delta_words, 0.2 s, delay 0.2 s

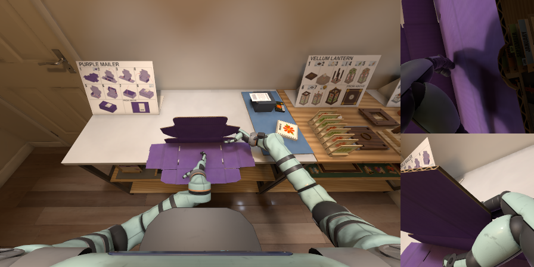R 110 511 362, -95 21 -24, -22 11 97, 38, tips 13 13 105, 17 63 106, 4 65 105. L -39 610 268, -57 69 44, -60 2 -80, 81, tips 12 31 89, 17 -112 89, 3 -111 91. Base. Head 0 49. Camera 1411, 0 80 60, 100 0 0

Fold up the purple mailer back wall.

R left 1 down 26 near 33 tipaway 18 cw 1 tipright 9 close 2t500500500i500501499m500497499 L left 2 down 4 tipnear 1 tipleft 1t500500500i509513508m500500500 B500500500
